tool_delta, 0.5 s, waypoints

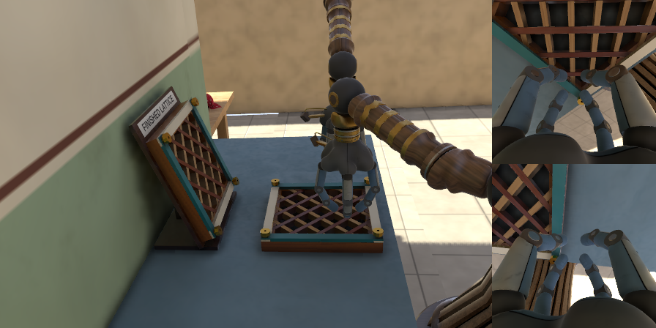R 240 608 1295, 0 100 -1, 71 0 71, 39, tips 0 -30 179, 30 0 179, 0 29 179, -30 0 179. L 198 607 1021, 0 100 0, 16 0 99, 40, tips 0 30 179, 30 0 179, 0 -30 179, -30 0 179. Base. Camera 713, -4 42 91, 100 9 0

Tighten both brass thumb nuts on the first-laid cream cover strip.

R496498499500501500501t500500500i500500500m500500500r500500500 L498496500500500500499t500500500i501500500m500500500r500500500 B429544500
